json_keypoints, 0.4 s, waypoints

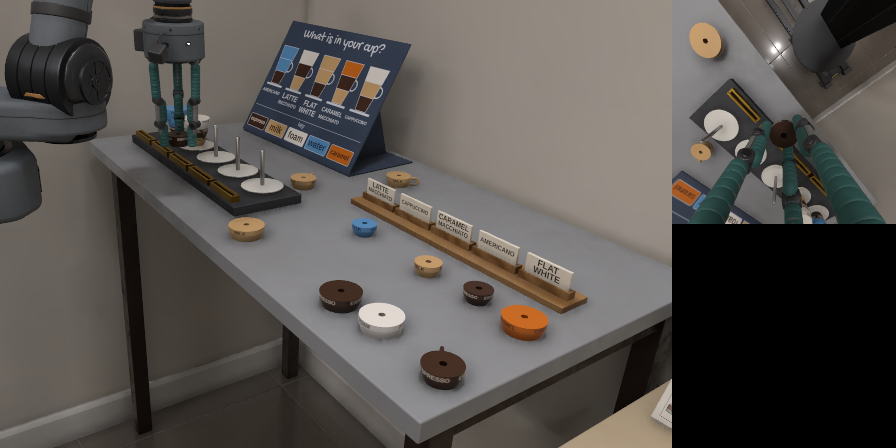R 420 82 118, 0 0 -100, -100 -6 0, 38. Base. Camera -18 -987 444, 55 74 -39, 81 -58 5
{"arm": {"points": [419.9, 81.1, 237.7, 449.5, 83.3, 117.8, 391.2, 79.9, 117.6]}, "base": [0.0, 0.0, 0.000]}

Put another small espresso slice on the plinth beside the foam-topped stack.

{"arm": {"points": [521.3, 177.2, 260.7, 546.1, 178.7, 140.8, 497.1, 175.8, 140.7]}, "base": [-0.1, -0.1, 0.000]}
